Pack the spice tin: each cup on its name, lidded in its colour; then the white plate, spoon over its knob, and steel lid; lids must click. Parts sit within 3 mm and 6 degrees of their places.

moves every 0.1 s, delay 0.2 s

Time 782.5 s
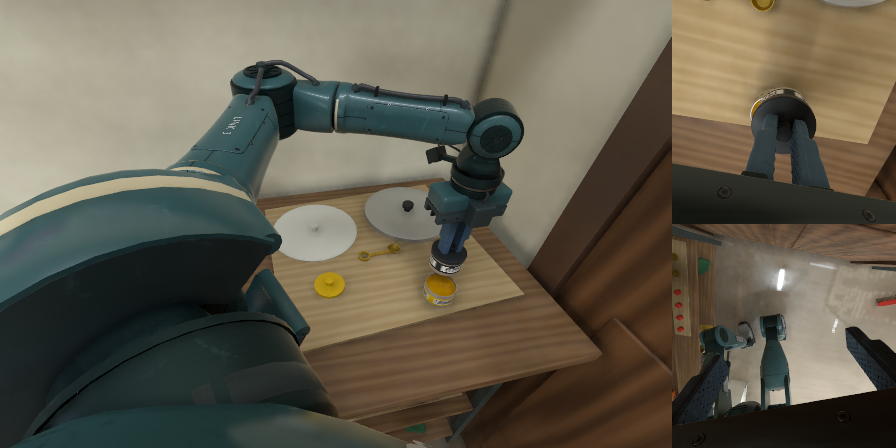C541 R599561222501600500557500418110e608529152 L546592343501600500598499521014e472535355 E555540

L447494507
L447495507499501501500
L447495507
L446495507
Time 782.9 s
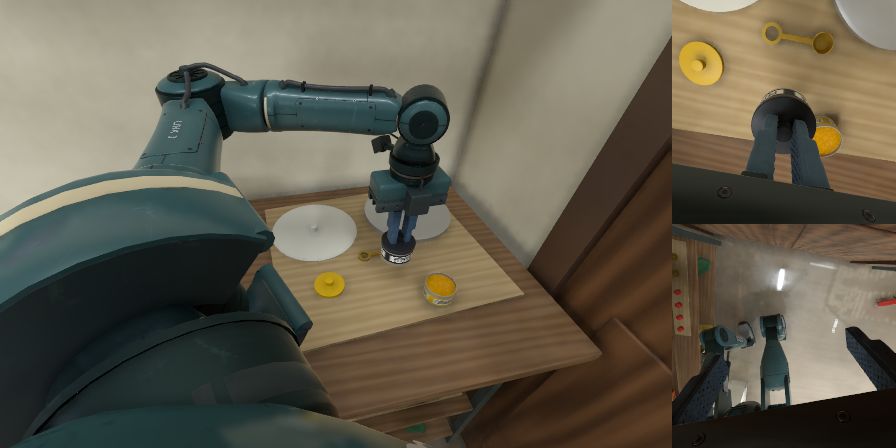C541 R599561222501600500557500418110e608529152 L521589346500600500598500520014e449537351 E555540

L446496507
L447496507
L447496507e457514466
L447496507e461516464
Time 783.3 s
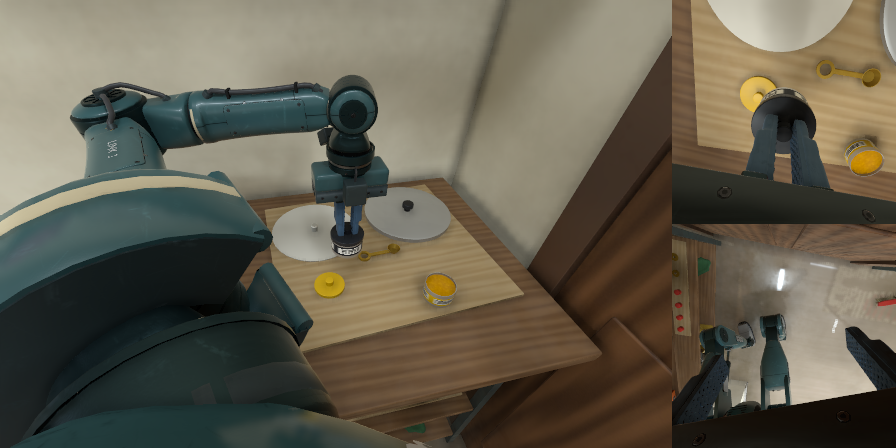C541 R599561222501600500557500418110e608529152 L501588349500600500598500520014e427541340 E555540

L447497507500501500500
L447497507
L447498507e469496457
L447498507499500501500e473483458
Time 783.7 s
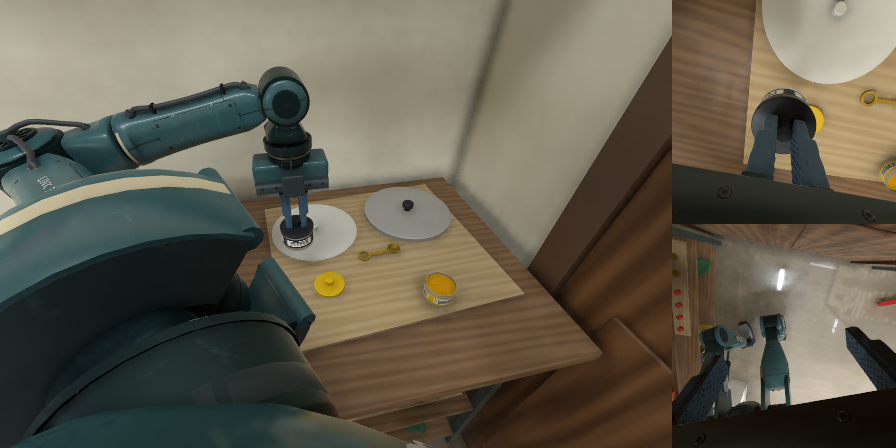C541 R599561222501600500557499418110e608529152 L478586352501600500598499519014e411547323 E555540

L447497507e477481459
L447497507e483491462
L447498507500501500500e487500465
L447499507e489502467
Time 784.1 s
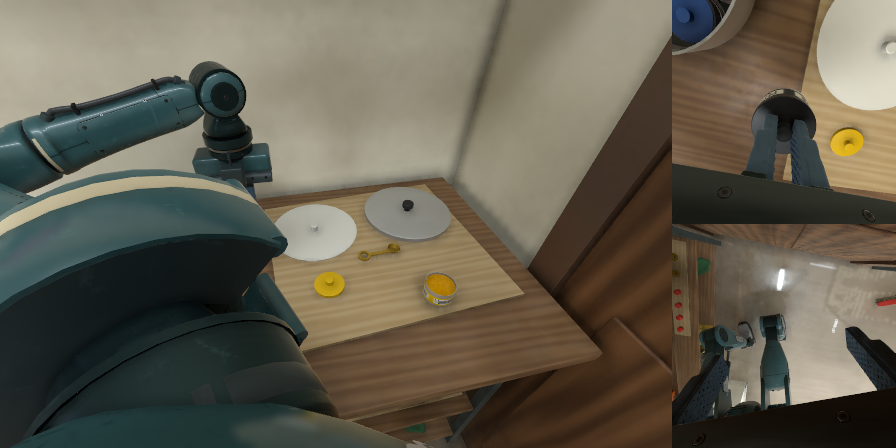C541 R599560222501600500557499418110e608529152 L456585355500600499598500519014e401541305 E555540

L447500507e492501472
L448500507e495501478
L449499507e496501481
L451501506e497500484
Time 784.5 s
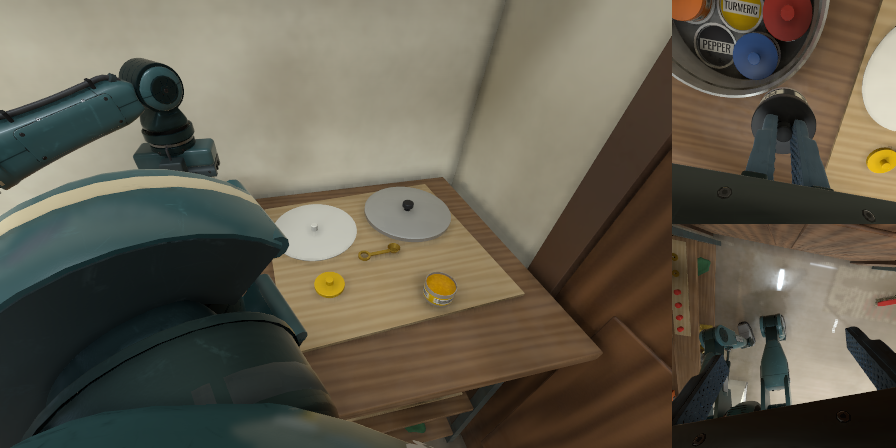C541 R599561222501600500557499418110e608529152 L431585358500600500598500518014e397543293 E555540

L456502505
L463502505
L472502504
L479503503
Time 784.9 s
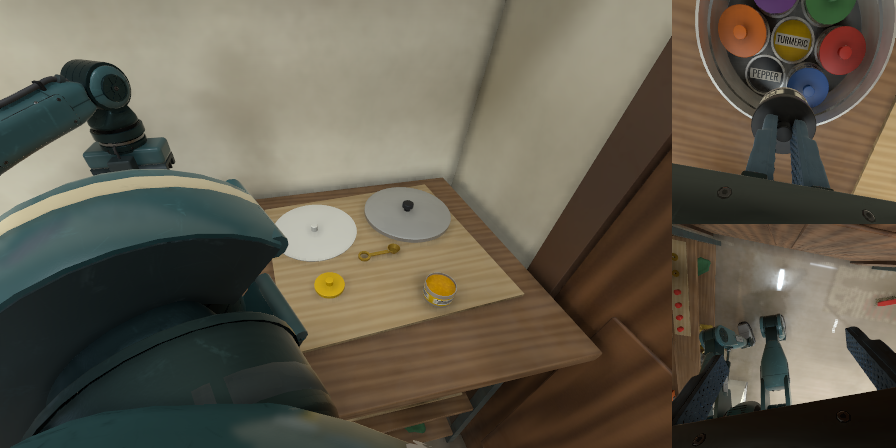C541 R599561222501600500557499418110e608529152 L414585360500600500598500518014e396542288 E555540

L488502502
hold
hold
hold
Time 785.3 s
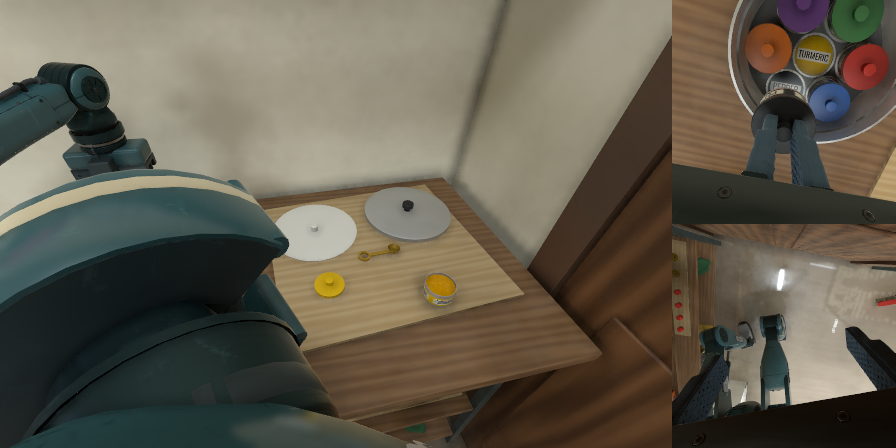C541 R599561222501600500557499418110e608529152 L409586361500600500598500518014e396542288 E555540

L501507500
L501515500
L501524500
L501530500e500511497
L501533499e501515499
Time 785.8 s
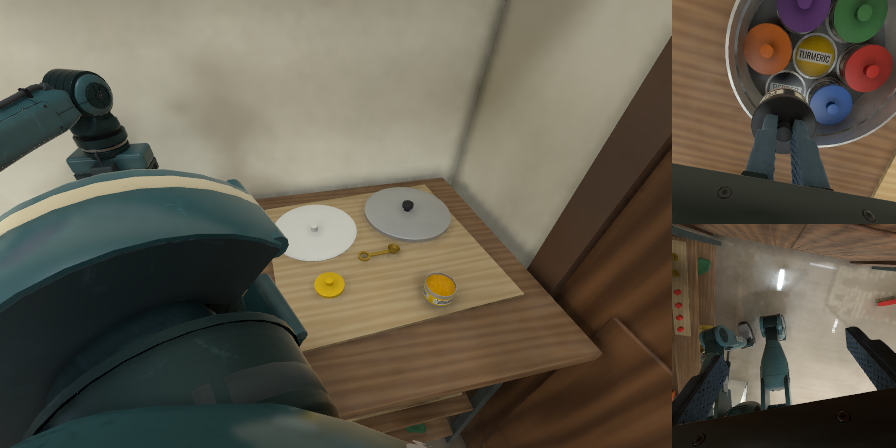C541 R599561222501600500557499418110e608529152 L409592361500600500598500518014e396544288 E555540

L500530500500501500500
L500524500
L500518500
L500511500
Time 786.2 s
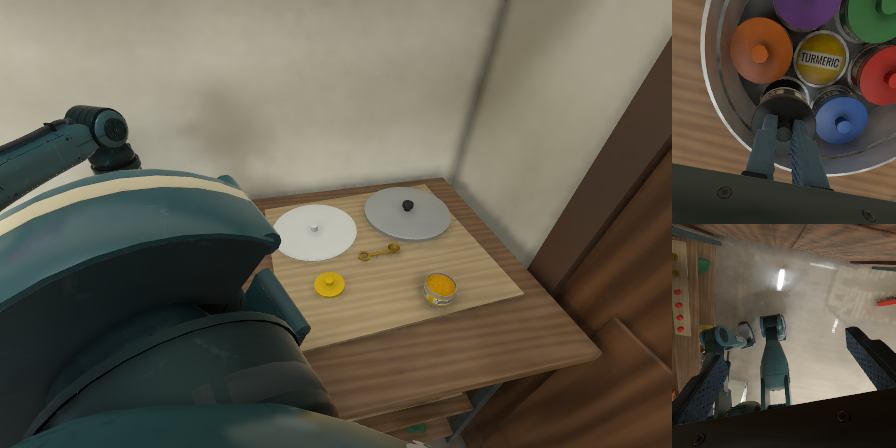C541 R599561222501600500557499418110e608529152 L409605361500600500598500518014e397549287 E555540

L500507500
L500505500
L500504500
L500502500
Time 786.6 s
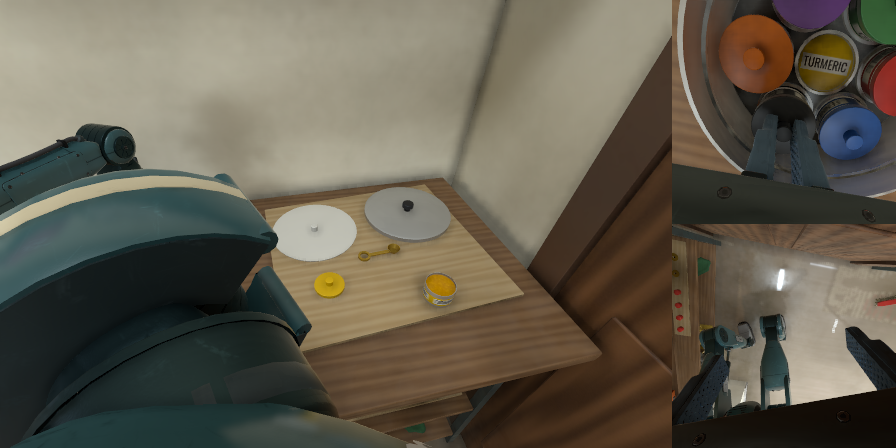C541 R599561222501600500557499418110e608529152 L409609361500600500598500518014e397550287 E555540

hold
hold
L500500500500500500515
hold
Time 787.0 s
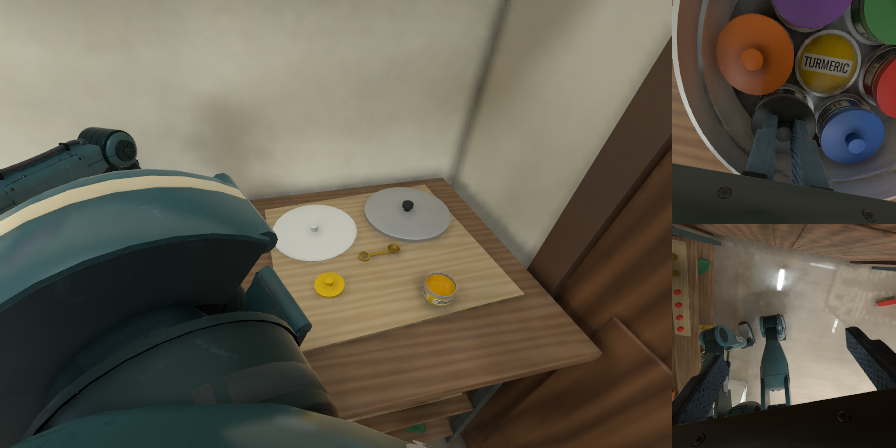C541 R599561222501600500557499418110e608529152 L409610361500600500598500518014e397550287 E555540

hold
hold
L500495500
L500485500
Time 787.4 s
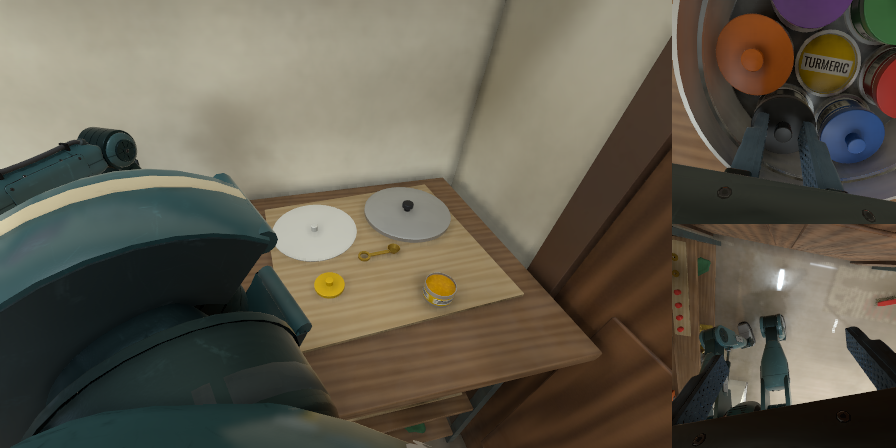C541 R599561222501600500557499418110e608529152 L409610361500600500598500518029e397550287 E555540

L501473500
L501464500500499500500
L513468497e500493502
Re501503501 L534480493
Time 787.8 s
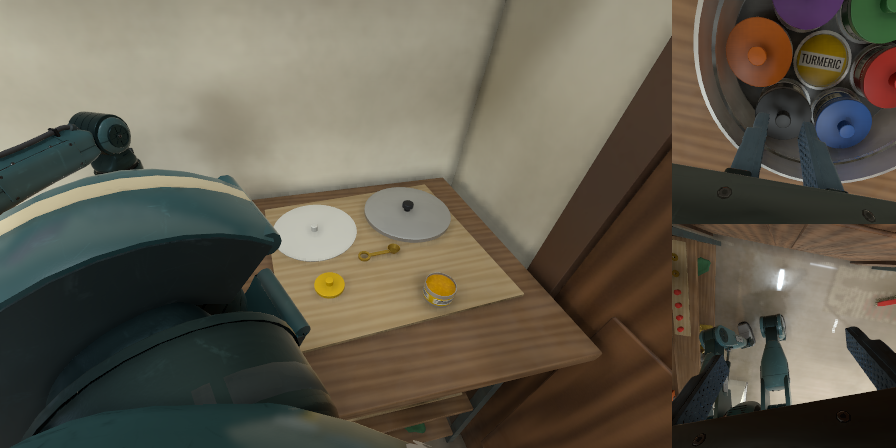C541 R599561222501600500557499418110e608529152 L410597361500600500598500518029e396546287 E555540

L549493490500499500500
L554500489
L555504488
L556507488
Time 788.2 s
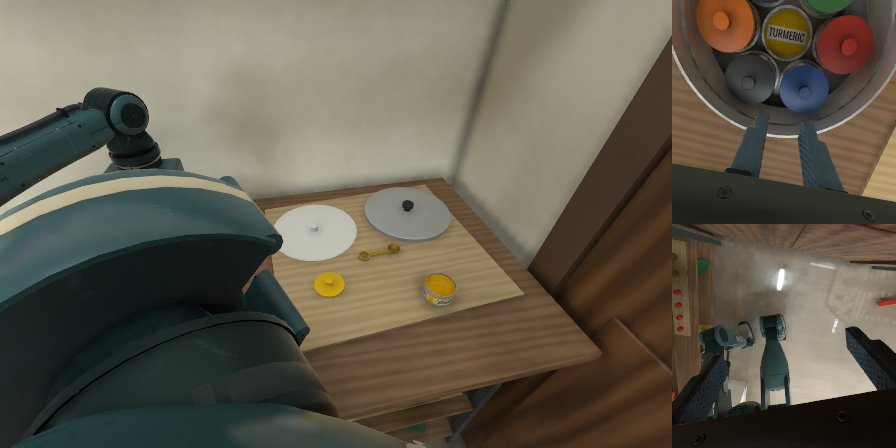C541 R599561222501600500557499418110e608530152 L427594357499600500598501519029e396546289 E555540

L556508489500499499500
L555508489e507504527
L554509489e510504532
L554511489500499500500e513499538
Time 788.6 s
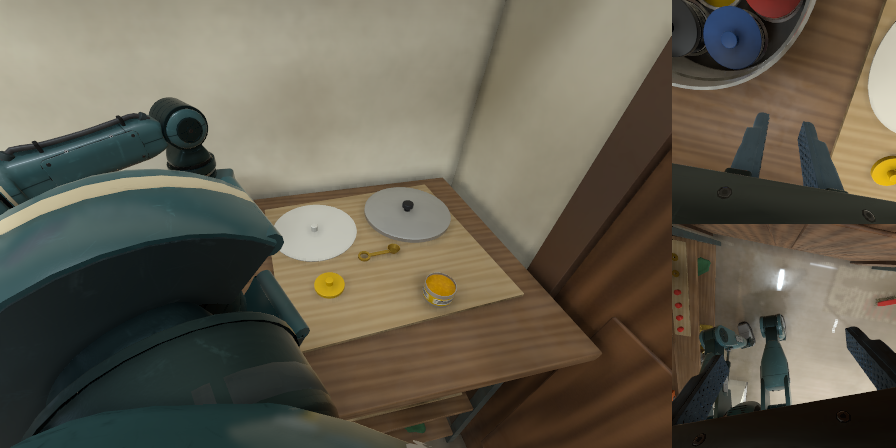C541 R599561222501600500557499418110e608530152 L450597352500600500598500520029e398546299 E555540

L554512489e516499541
L554512489
L552513489
L549515489500499499500
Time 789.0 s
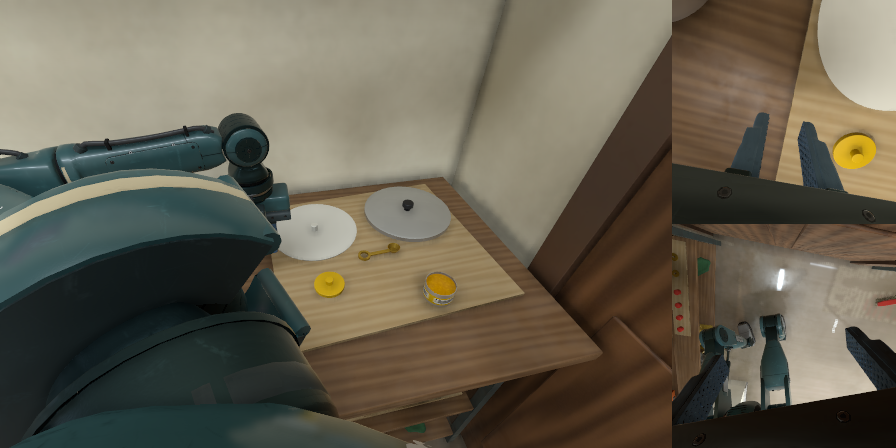C541 R599561222501600500557499418110e608529152 L474602347499600500598501521029e406546316 E555540

L544514491
L537513493
L528512495
L520511496
